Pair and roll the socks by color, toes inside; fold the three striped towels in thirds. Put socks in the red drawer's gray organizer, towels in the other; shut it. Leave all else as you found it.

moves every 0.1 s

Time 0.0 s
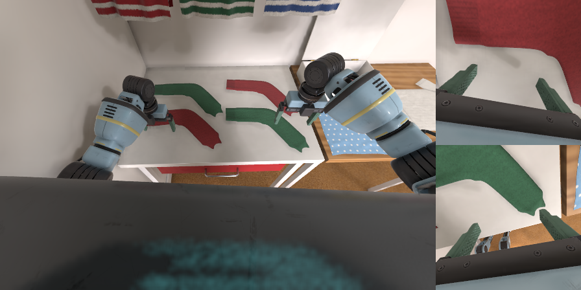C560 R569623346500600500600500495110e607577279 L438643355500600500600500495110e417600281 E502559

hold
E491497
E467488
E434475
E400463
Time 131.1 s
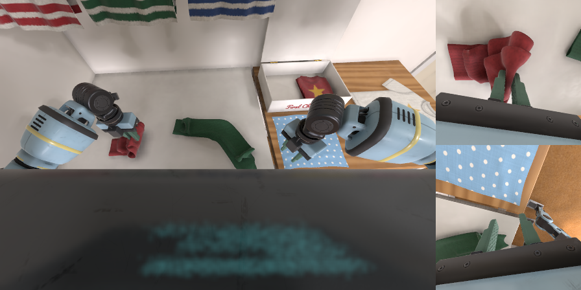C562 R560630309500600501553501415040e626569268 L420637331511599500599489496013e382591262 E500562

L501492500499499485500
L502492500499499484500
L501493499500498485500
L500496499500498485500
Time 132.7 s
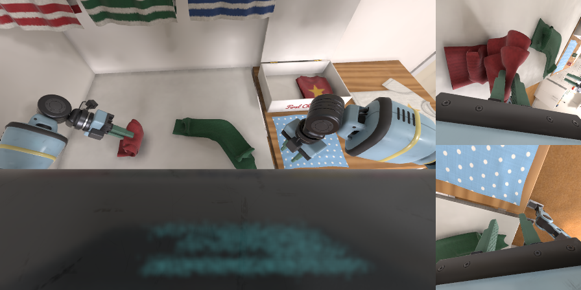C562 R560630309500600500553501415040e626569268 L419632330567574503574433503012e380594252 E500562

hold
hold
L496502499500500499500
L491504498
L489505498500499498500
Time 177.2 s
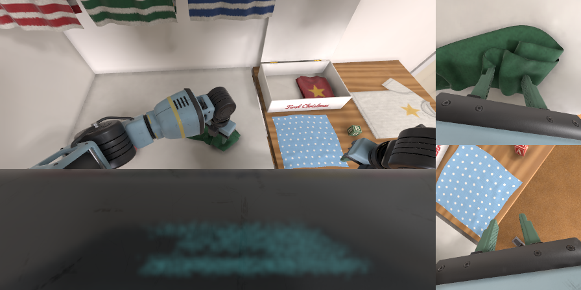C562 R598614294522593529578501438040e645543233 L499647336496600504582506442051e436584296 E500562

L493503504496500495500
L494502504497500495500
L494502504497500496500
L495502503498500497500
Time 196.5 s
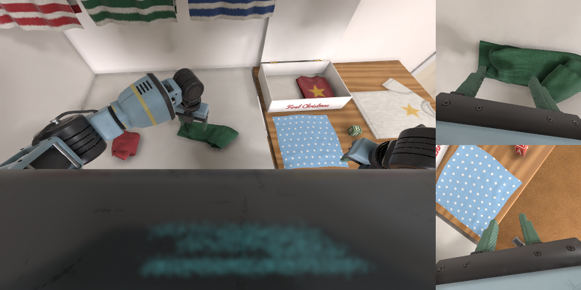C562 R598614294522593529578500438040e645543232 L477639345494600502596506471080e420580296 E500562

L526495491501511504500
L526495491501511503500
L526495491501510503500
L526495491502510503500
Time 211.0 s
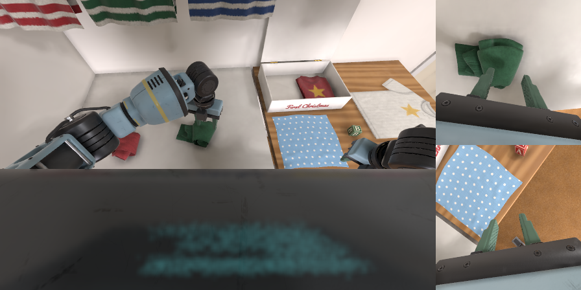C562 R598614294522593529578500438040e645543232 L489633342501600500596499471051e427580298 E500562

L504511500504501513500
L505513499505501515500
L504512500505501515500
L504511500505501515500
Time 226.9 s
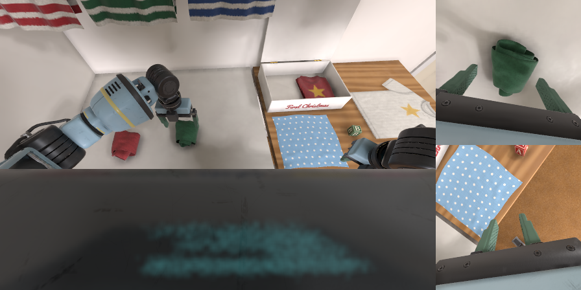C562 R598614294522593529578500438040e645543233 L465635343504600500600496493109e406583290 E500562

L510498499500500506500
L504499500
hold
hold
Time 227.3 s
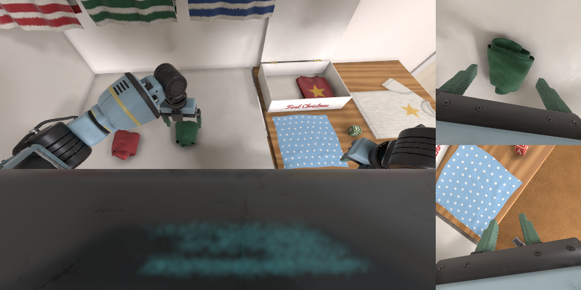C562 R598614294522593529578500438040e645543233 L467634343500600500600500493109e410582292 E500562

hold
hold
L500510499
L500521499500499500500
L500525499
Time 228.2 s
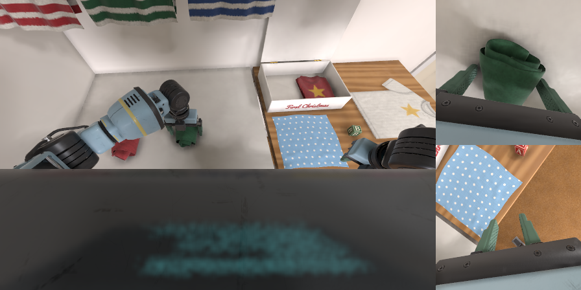C562 R598614294522593529578500438040e645543232 L467649342500600500600500496109e412587289 E500562

L500505500
hold
hold
L500500500500499500495
hold
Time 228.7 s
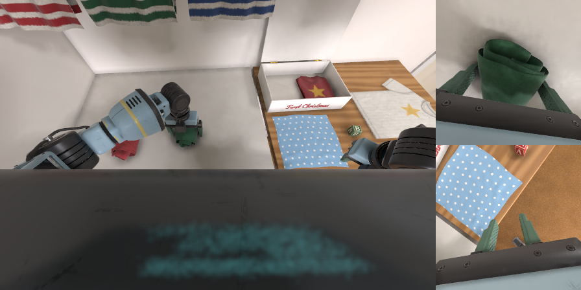C562 R598614294522593529578501438040e645543232 L467650342500600500600500496104e412587289 E500562

L500500500500500500495
hold
L500500500500500500495
hold
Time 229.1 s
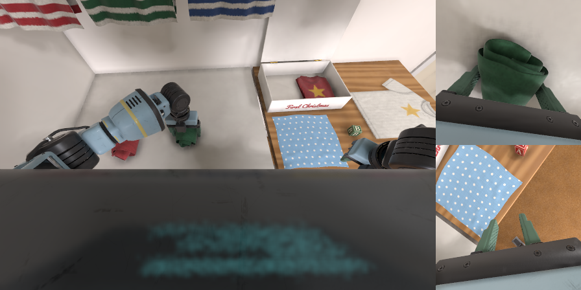C562 R598614294522593529578500438040e645543232 L467650342500600500600500496094e412587289 E500562

L500500500500500499495
hold
L500501500500500500495
hold
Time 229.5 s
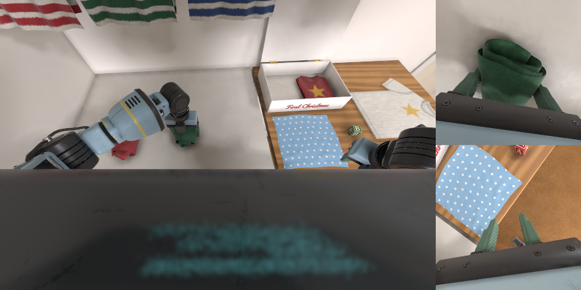C562 R598614294522593529578501438040e645543232 L467650342501600500600499496084e412587289 E500562

L500501500500500500495
hold
L501500500500500500495
hold
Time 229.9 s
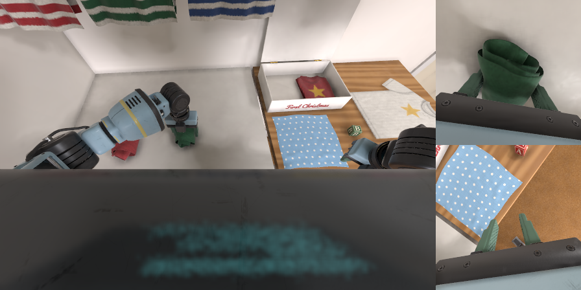C562 R598614294522593529578500438040e645543232 L467650342500600500600500496075e412587289 E500562

L501500500500500500495
hold
L499500500500500499495
hold
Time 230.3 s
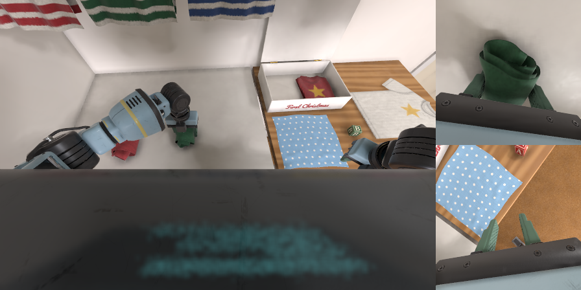C562 R598614294522593529578501438040e645543232 L467650342501600500600499496065e412587289 E500562

L500501500500500500495
hold
L501501500500500500495
hold
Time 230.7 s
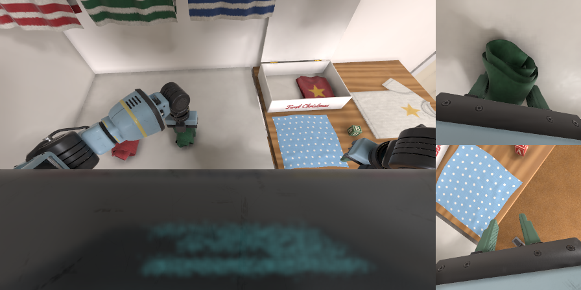C562 R598614294522593529578501438040e645543232 L467650342500600500600500496056e412587289 E500562

L500500500500500500495
hold
L500500500501500500495
hold
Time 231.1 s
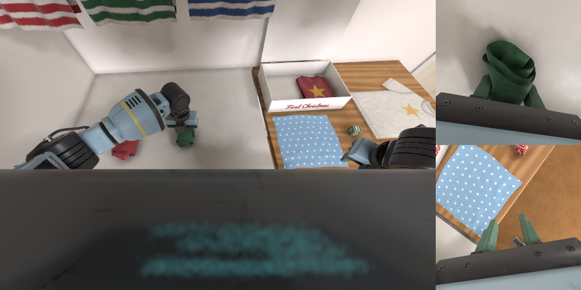C562 R598614294522593529578501438040e645543232 L467650342500600500600500496046e412587289 E500562

L500501500500500500496
hold
L500500501500500500497
hold
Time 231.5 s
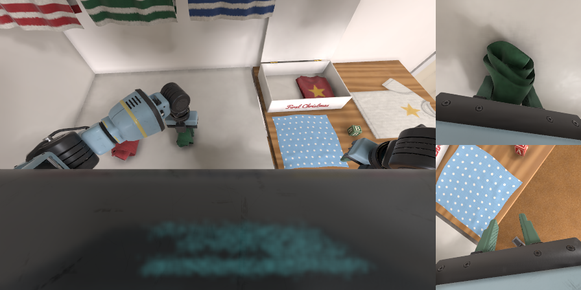C562 R598614294522593529578501438040e645543232 L467650342500600500600500496040e412587289 E500562

hold
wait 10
L499495501
L498490502
L498487503500499500503
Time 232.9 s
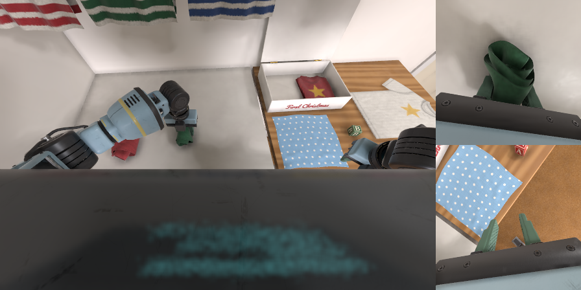C562 R598614294522593529578501438040e645543232 L467648343500600500600500496040e412586290 E500562

L498488502
L498487502500499500497
L498487502
L499492501
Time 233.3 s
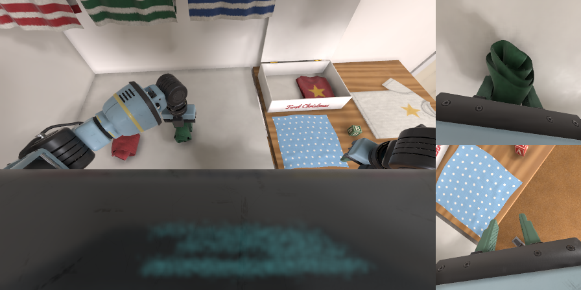C562 R598614294522593529578501438040e645543232 L466642344500600500600500498040e410584290 E500562

hold
hold
hold
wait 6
L483493498500499500500
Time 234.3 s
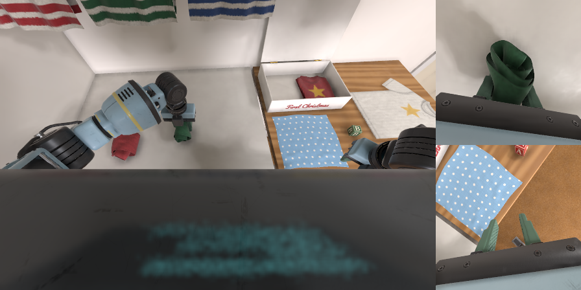C562 R598614294522593529578501438040e645543232 L466642344500600500600500498040e410584290 E500562

L467487496500498501500
L459484495500498502500
L461485494499499503500
L461485495499499503500e472487491
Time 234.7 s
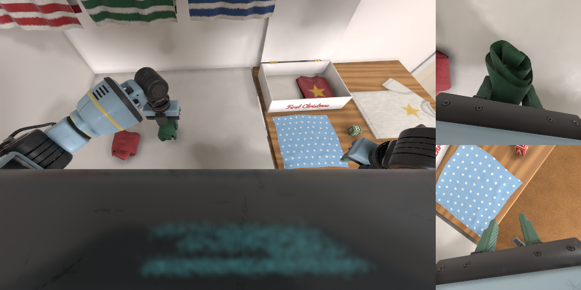C562 R598614294522593529578501438040e645543232 L451636342497600500600503500040e399582287 E500562

L461486495500498502500
L458491494500498502500
L456497493499499503500
L456499494
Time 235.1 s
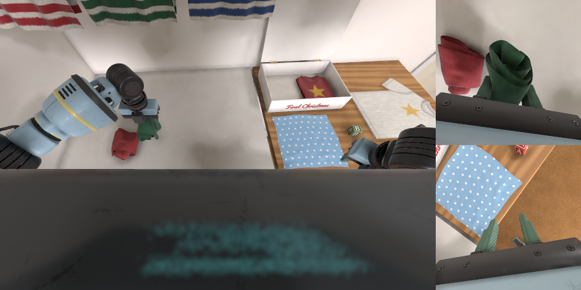C562 R598614294522593529578501438040e645543232 L433632339494600500600506502040e387577281 E500562

L456499494500499502500
L455499494500499503500
L456499494500499503500
L456499493500499502500
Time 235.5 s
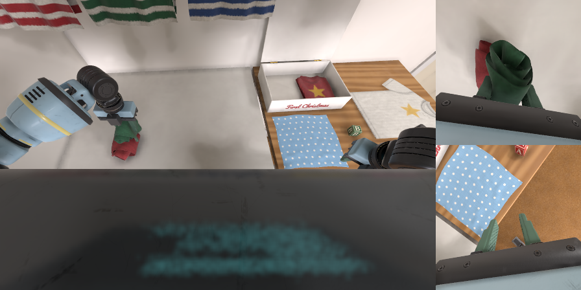C562 R598614294522593529578501438040e645543232 L416631337491600500600509503040e377573273 E500562

L456499493500499502500e480486483
L455499493500499503500
L458499494500499503500
L475500496
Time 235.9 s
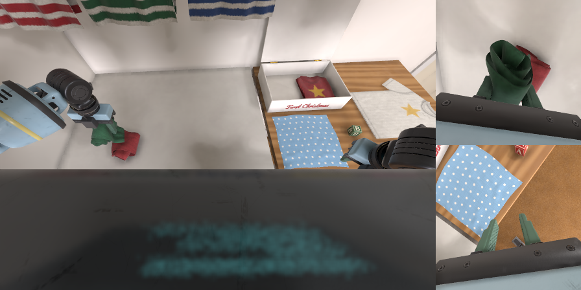C562 R598614294522593529578501438040e645543232 L395631334487599500599513505040e369568266 E500562

L491500499
hold
hold
hold
hold
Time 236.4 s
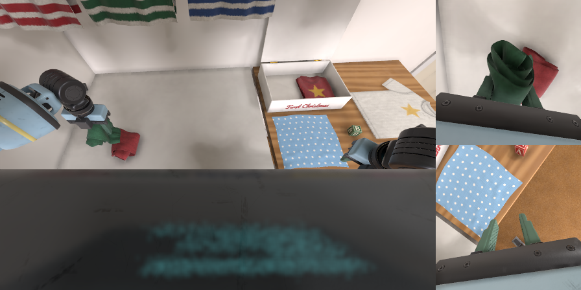C562 R598614294522593529578500438040e645543232 L393631334487599499599513505040e368568265 E500562

hold
hold
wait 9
Le503510498
L501500500e507519496
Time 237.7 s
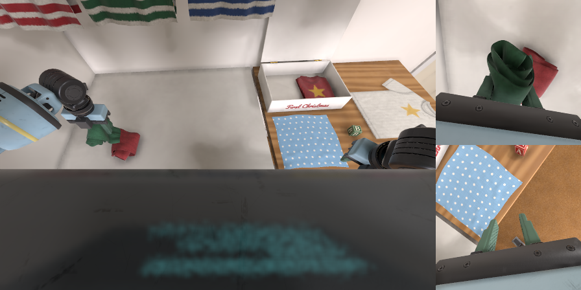C562 R598614294522593529578500438040e645543232 L393631334487599500599513505040e369569265 E500562

L501501499e509523495
Le510522495
Le511523496
L500500500e513523496
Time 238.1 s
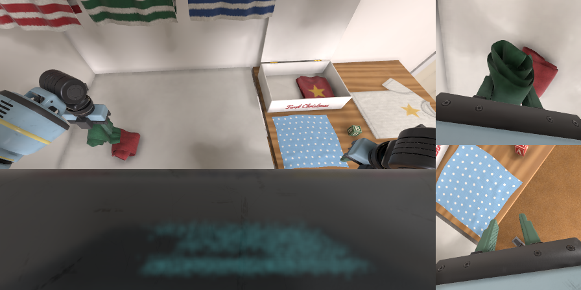C562 R598614294522593529578500438040e645543232 L393631334487599500599513505040e373579263 E500562

Le515524497
L500500500e517524498
L500501499499500500500e519524498
Le521523499
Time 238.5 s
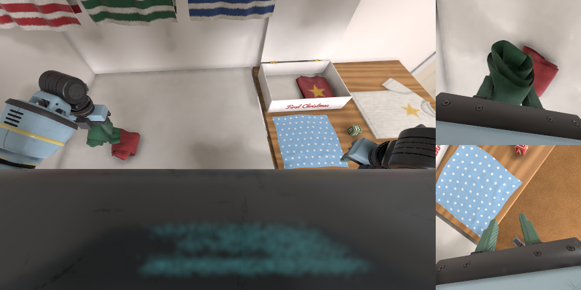C562 R598614294522593529578501438040e645543232 L393631334487599499599513505040e380589261 E500562

L501500500e522522500
Le523521500
L501500500e524519501
Le525518502
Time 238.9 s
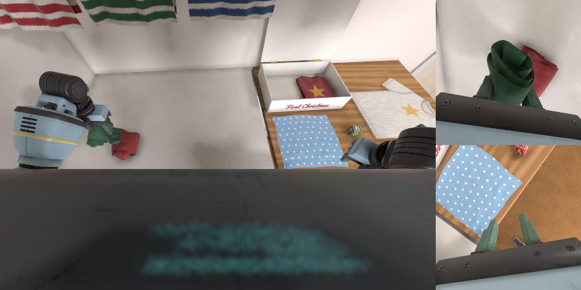C562 R598614294522593529578501438040e645543232 L393631334487599499599513505040e390598261 E500562

L500501500e521514502
Le511507501
hold
hold
hold
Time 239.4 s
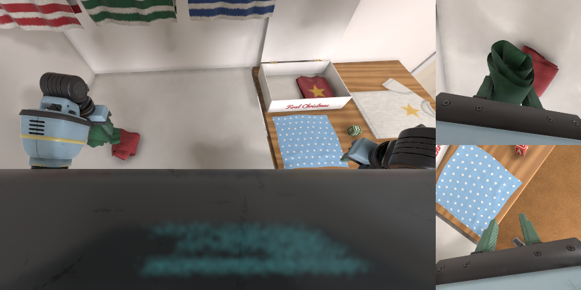C562 R598614294522593529578501438040e645543232 L393631334487599499599513505040e395602262 E500562

L482505498
L464510497500499500500
L456513496
L459514497500499500500
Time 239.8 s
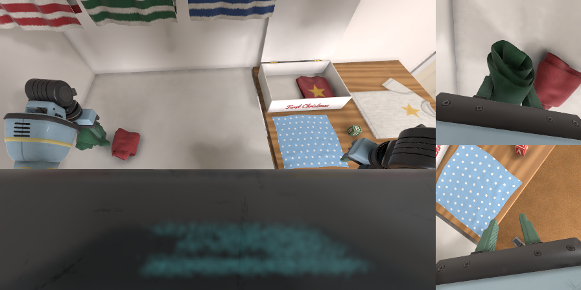C562 R598614294522593529578501438040e645543232 L381634333487599499599513506040e391600259 E500562

L473523498500499499500
L489530499500499498500
L498522499500500498500
L500507500
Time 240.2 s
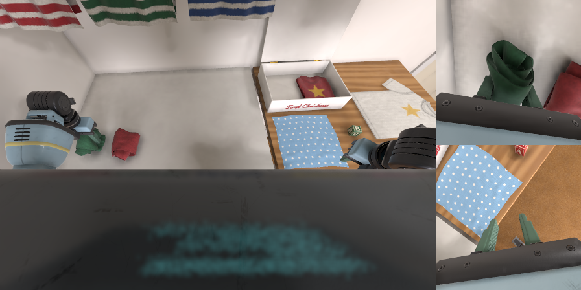C562 R598614294522593529578500438040e645543232 L373644333489599499599511507040e389600258 E500562

hold
L501500500
hold
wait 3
L502504500500500498500
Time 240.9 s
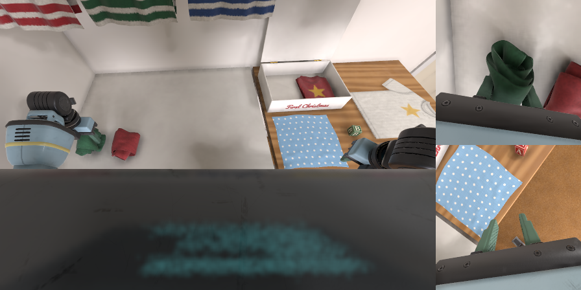C562 R598614294522593529578500438040e645543232 L373644333489599499599511507040e389600258 E500562

L505508500500500496500
L506510500501500495500
L505509500501500496500
L503506500
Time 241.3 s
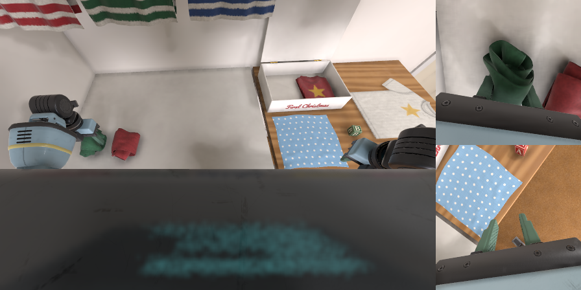C562 R598614294522593529578501438040e645543232 L375648333495600500600505507040e391601257 E500562

L502503499500500499500
hold
hold
hold
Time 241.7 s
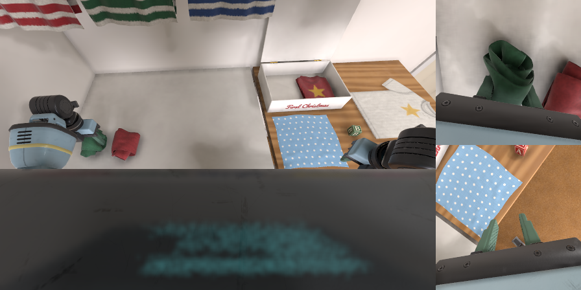C562 R598614294522593529578501438040e645543233 L376648333496600500600504507040e391601257 E500562

L500502500499500500540
L500502500499500500540
L501501499500500500540
L501502499500500500540
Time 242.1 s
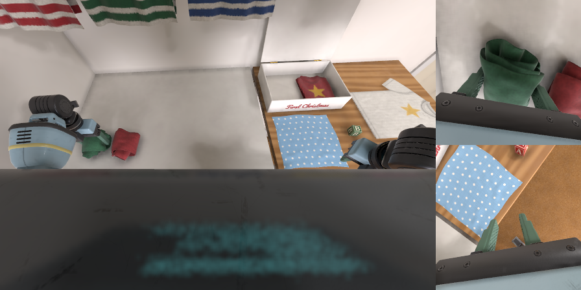C562 R598614294522593529578500438040e645543232 L376648333497600500600503507084e391601257 E500562

L500502499500500500527
hold
hold
hold
hold
L500502500
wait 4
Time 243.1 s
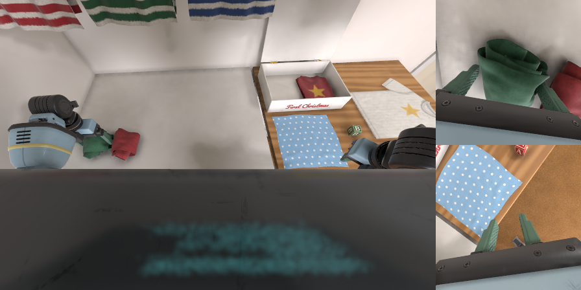C562 R598614294522593529578501438040e645543233 L376648333497600500600503507103e391601257 E500562

L501491500499500502500
L501480500499500503500
L500474500500500503500
L502474500500500502500
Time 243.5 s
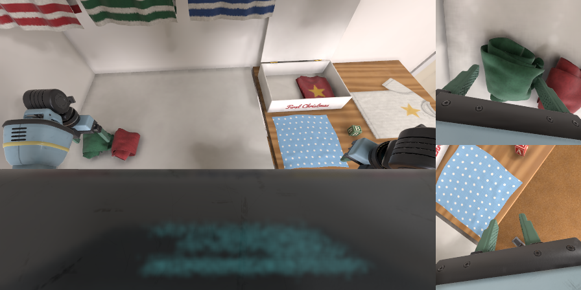C562 R598614294522593529578501438040e645543232 L376641333494600499600506507104e389600258 E500562

L511475502500499501500
L519476503500497501500
L524477503499496500500e501496508
L522478503499497500500e494491507
